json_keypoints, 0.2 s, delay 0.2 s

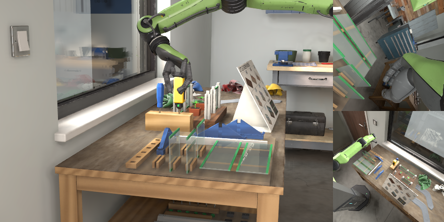R 338 -609 251, 48 12 -87, -20 98 2, 16, tips 15 32 124, 23 62 125, 7 62 125, -10 40 66. Base. Camera 1576 -27 451, -88 -43 -19, -44 90 0
{"arm": {"points": [279.9, -623.5, 354.8, 341.6, -626.9, 250.4, 334.6, -592.1, 251.2], "thumb": [14.7, 31.6, 123.9], "index": [23.4, 62.1, 125.2], "middle": [6.7, 62.0, 125.2], "ring": [-10.3, 40.2, 65.8]}, "base": [0.0, 0.0, 0.000]}

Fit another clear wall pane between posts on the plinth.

{"arm": {"points": [280.0, -623.3, 308.7, 341.6, -626.3, 204.2, 334.6, -591.6, 205.1], "thumb": [14.8, 31.7, 123.9], "index": [23.3, 61.7, 125.2], "middle": [6.7, 62.1, 125.2], "ring": [-10.3, 40.2, 65.9]}}
